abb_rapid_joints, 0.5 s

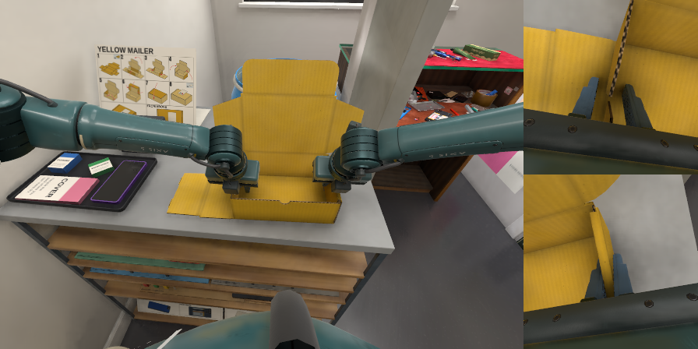R joints 107 29 -125 105 -117 54 -92, 538 -119 891, 52 2 -86, 3 -100 0, 9. L joints 95 30 -111 103 -116 67 -99, 517 109 870, 41 2 -91, 0 -100 -2, 35. Torso joints 366. Base. Head 6 43. Camera 110 8 1299, 73 7 -68, 10 -100 0
T_ROB_R: MoveAbsJ [106.8,28.8,-124.8,105.2,-117.4,54.1,-92.1], vmax, fine, tool0;
T_ROB_R: g_MoveTo 8.9;
T_ROB_L: MoveAbsJ [94.5,30.4,-110.6,103.2,-115.8,66.6,-98.9], vmax, fine, tool0;
T_ROB_L: g_MoveTo 34.8;
Set_torso [365.6];
Set_base [0.0,0.0,0.0];
Set_head [5.7,42.9];

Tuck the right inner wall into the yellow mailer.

T_ROB_R: MoveAbsJ [103.6,27.6,-125.6,102.8,-119.2,53.2,-90.7], vmax, fine, tool0;
T_ROB_R: g_MoveTo 4.2;
T_ROB_L: MoveAbsJ [98.8,30.9,-107.2,102.6,-106.3,71.1,-104.1], vmax, fine, tool0;
Set_torso [364.8];
Set_base [0.0,0.1,0.0];
Set_head [5.8,43.0];
